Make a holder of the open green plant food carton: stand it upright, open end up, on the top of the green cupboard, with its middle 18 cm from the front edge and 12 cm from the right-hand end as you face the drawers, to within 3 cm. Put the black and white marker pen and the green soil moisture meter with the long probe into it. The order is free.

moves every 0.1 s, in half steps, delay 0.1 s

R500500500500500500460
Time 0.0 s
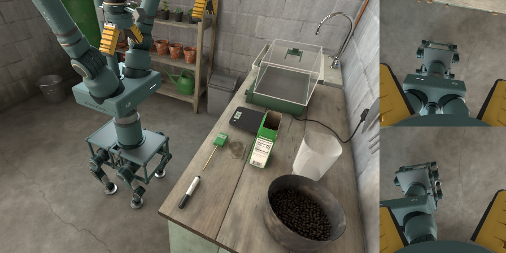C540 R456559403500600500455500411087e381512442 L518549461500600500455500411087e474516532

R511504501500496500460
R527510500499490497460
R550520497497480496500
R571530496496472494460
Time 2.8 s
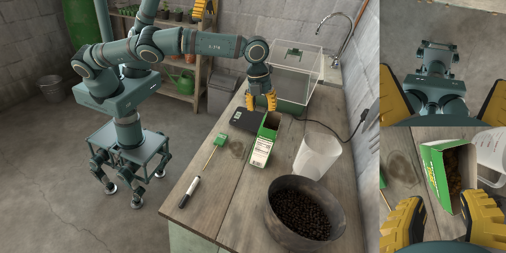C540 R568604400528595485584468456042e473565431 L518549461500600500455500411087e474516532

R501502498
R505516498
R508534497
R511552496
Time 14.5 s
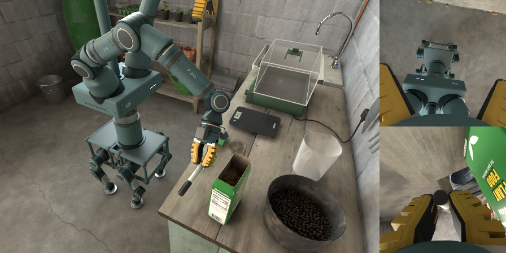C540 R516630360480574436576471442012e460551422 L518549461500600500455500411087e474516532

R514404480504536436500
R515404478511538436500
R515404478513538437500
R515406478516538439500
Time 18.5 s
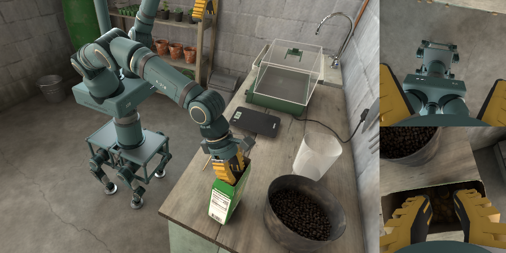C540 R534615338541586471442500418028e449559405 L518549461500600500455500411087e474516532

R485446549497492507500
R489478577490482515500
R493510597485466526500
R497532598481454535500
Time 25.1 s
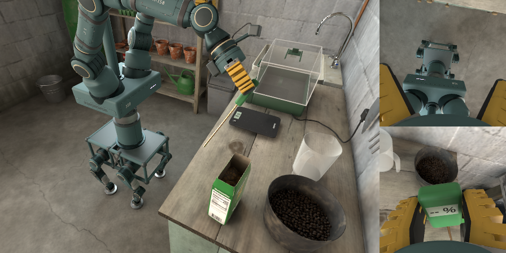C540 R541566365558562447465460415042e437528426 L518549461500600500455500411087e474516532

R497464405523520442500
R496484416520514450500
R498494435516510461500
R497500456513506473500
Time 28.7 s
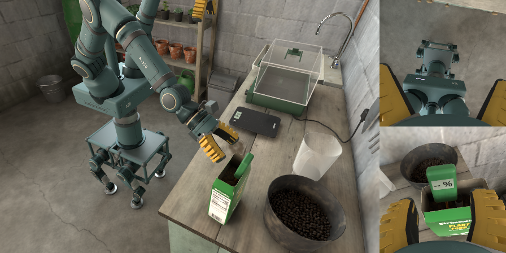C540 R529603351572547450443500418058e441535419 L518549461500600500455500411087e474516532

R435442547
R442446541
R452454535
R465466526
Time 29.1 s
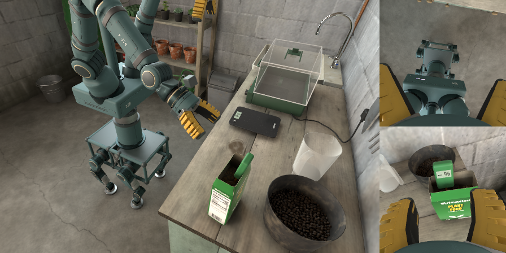C540 R517593359573547450443500418058e427523427 L518549461500600500455500411087e474516532

R476476517
hold
R497498501
hold
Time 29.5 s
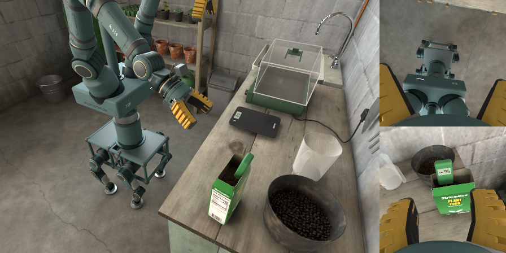C540 R512587363572547450443500418058e421518431 L518549461500600500455500411087e474516532

hold
hold
hold
hold
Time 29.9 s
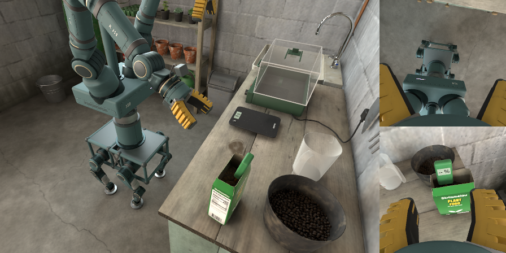C540 R512587362572547450443500418058e421518431 L518549461500600500455500411087e474516532

hold
hold
hold
hold
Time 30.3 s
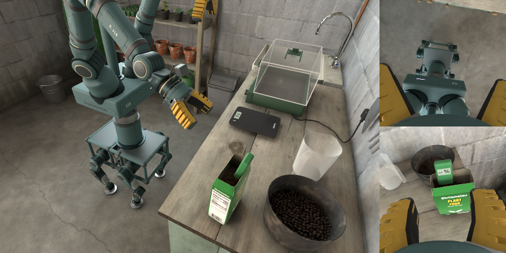C540 R512587362572547450443500418058e421518431 L518549461500600500455500411087e474516532

done
